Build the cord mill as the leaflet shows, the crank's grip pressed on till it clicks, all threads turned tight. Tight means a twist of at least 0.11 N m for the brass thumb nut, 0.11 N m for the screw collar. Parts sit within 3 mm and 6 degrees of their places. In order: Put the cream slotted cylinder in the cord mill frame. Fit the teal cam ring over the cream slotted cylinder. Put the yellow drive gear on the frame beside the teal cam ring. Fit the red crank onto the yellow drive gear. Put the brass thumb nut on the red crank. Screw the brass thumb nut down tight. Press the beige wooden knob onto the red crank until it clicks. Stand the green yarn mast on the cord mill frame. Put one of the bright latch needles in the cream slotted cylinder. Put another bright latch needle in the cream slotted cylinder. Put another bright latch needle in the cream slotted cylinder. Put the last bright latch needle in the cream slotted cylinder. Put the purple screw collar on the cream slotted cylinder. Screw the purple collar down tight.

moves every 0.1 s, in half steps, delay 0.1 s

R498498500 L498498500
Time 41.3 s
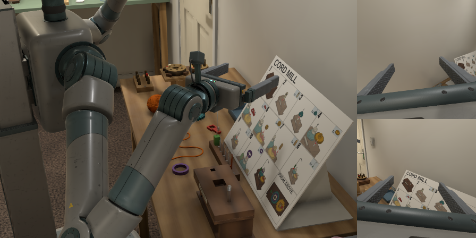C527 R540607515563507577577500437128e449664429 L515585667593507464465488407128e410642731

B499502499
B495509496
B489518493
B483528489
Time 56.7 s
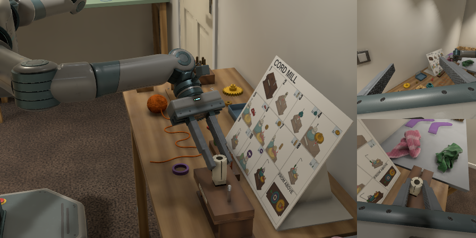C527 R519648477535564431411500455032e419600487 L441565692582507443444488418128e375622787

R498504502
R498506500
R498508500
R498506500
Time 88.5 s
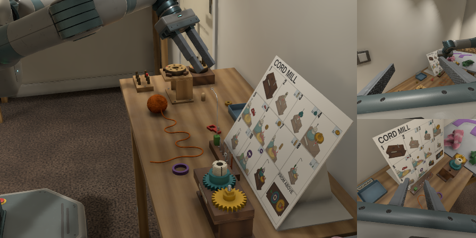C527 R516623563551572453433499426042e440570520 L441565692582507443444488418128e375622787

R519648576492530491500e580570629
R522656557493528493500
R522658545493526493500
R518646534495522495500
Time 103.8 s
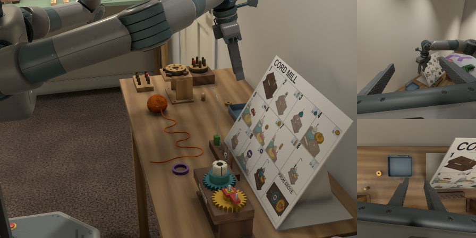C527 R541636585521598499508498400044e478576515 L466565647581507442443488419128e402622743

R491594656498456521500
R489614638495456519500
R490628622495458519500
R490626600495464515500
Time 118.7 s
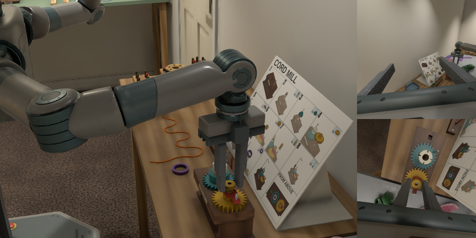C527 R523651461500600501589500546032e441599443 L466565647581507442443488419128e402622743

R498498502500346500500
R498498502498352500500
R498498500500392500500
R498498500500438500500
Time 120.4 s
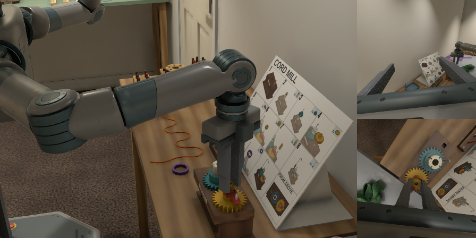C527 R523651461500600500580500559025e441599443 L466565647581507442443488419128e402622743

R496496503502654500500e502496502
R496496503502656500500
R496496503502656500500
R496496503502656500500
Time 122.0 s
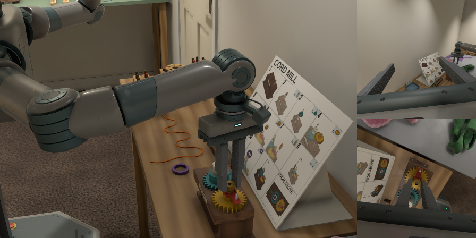C527 R523651461500600499407500464025e441599444 L466565647581507442443488419128e402622743

R500498500500656500500
R500498500500656500500
R500498500500648498500
R498498500500608498500
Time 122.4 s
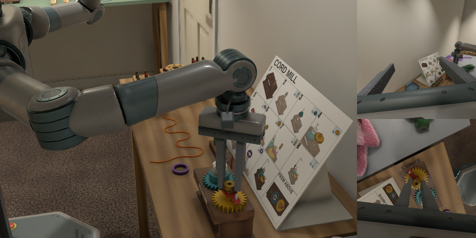C527 R523651461500600500411500546025e441598444 L466565647581507442443488419128e402622743

R498496500500562498500
hold
hold
R498496502500502500500
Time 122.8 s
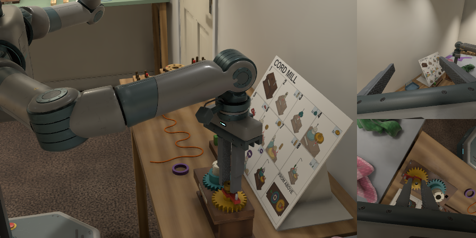C527 R523651461500600500442500581025e441599444 L466565647581507442443488419128e402622743

hold
hold
hold
R496496503500452500510
R496496503500406500507e500496502
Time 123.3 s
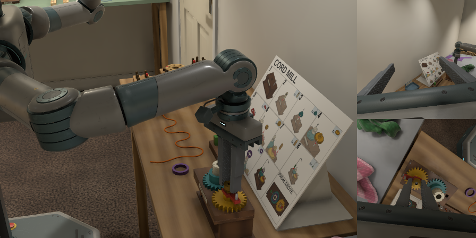C527 R523651461500600500442500582027e441599444 L466565647581507442443488419128e402622743

R496498501500366500500
R496498501500352500500
R496498501500348498500
R496498501500346498500
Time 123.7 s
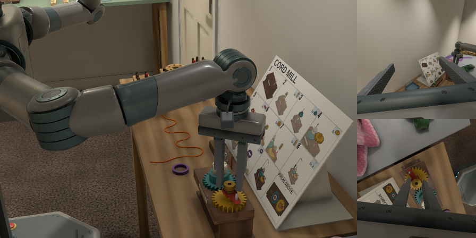C527 R523651461500600500404500526032e441598444 L466565647581507442443488419128e402622743

R496496501500346498500e500496500
R498496500500346500500
R498496500500346500500
R498496500500346500500
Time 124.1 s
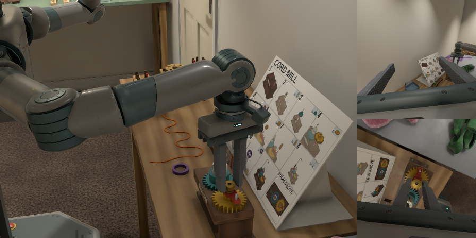C527 R523651461500600500416500445032e440598443 L466565647581507442443488419128e402622743

R498498498500346498500
R498498498500346498500
R496498499500346498500
R496498501498346500500e505496503
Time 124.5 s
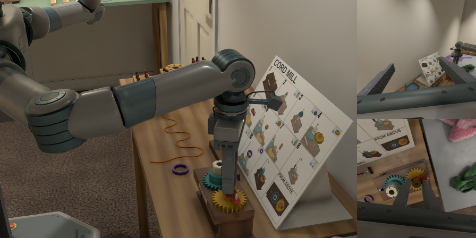C527 R523651461501600500485500401032e440599443 L466565647581507442443488419128e402622743

R498496500498346500500
R498496500500346500500
R498496500500346500500
R498498500500346500500
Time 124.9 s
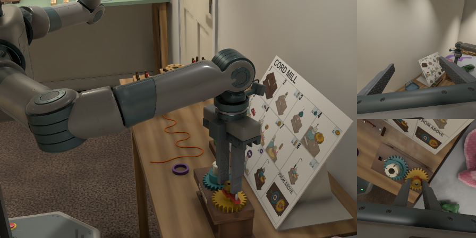C527 R523651461500600500564500423032e440599443 L466565647581507442443488419128e402622743

R500496500500346500500
R500496500500346500500e505498505
R498498500500346500500
R498496502500346500500
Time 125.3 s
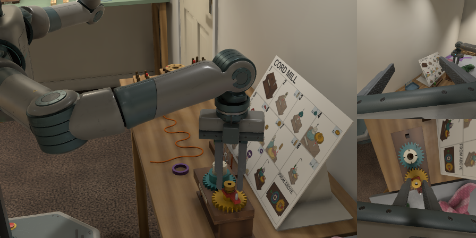C527 R523651461500600501600500497032e441600443 L466565647581507442443488419128e402622743

R498498502500346500500
R498496502500346500500
R498498502500346498500e505496503
R498496502500354498500
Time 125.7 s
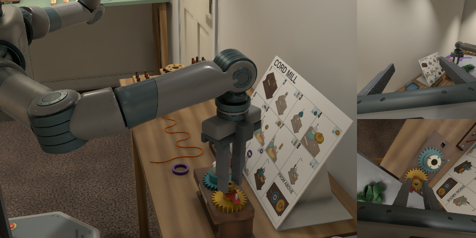C527 R523651461500600501568500573032e441600444 L466565647581507442443488419128e402622743

R498496502500392498500
hold
hold
R498498500
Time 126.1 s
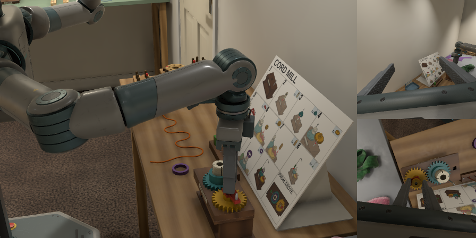C527 R523651461500600501519499598032e441599444 L466565647581507442443488419128e402622743

R498498500500498500500
hold
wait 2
R498496500498506500485
R498496500498518500500
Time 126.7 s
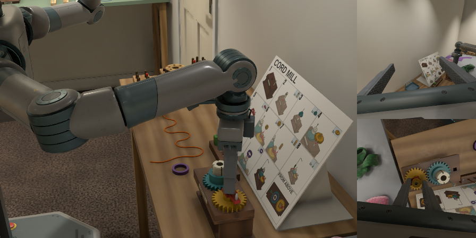C527 R523651461500600501517499599031e441599444 L466565647581507442443488419128e402622743

R498496502500556500500
R498496502500598500500
R498496502500630500500
R496498503500644500500
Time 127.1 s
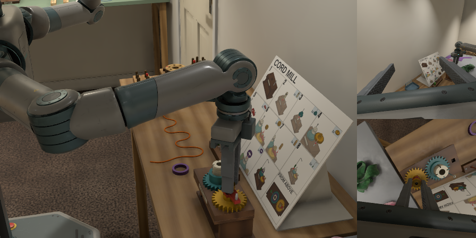C527 R523651461500600500548500588025e441599444 L466565647581507442443488419128e402622743

R496498503500648500500e498496500
R496498503500650500500
R496498503500650500500
R496498503500650500500
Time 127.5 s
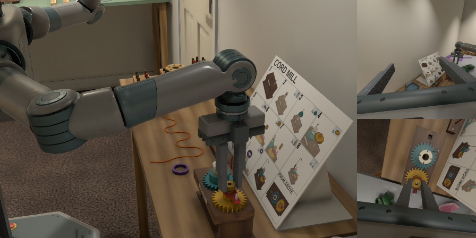C527 R523651461500600500597500526025e441599443 L466565647581507442443488419128e402622743

R496498503500650500500
R498498502500650500500
R499498504500650500500e503494504
R499498504500650500500
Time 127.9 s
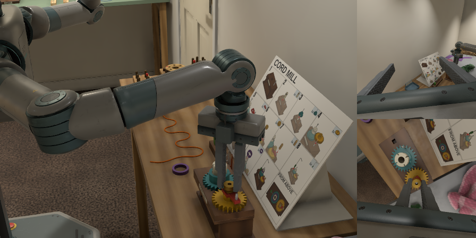C527 R523651461500600500585500447025e441600443 L466565647581507442443488419128e402622743

R499498504500650498500
R499498504500650498500
R499498504500650498500
R501498504500650498500
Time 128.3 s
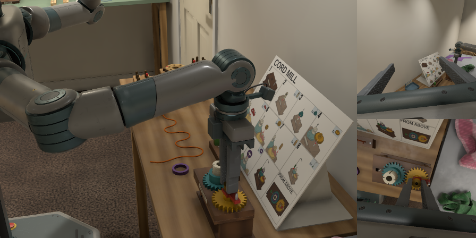C527 R522651461500600500519500402025e440599443 L466565647581507442443488419128e402622743

R501498504500650498500e500494502
R500498502500650498500
R500498502500650498500
R500498502500650500500
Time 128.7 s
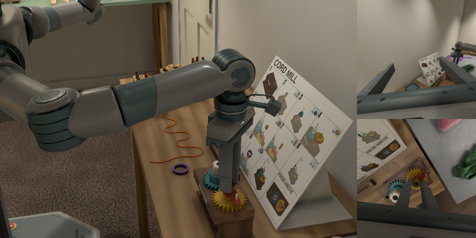C527 R523651461500600500441500420025e440599443 L466565647581507442443488419128e402622743

R500498502500650500500
R500498502500652498500
R500498502500652498500e505496503
R500498502500650500500
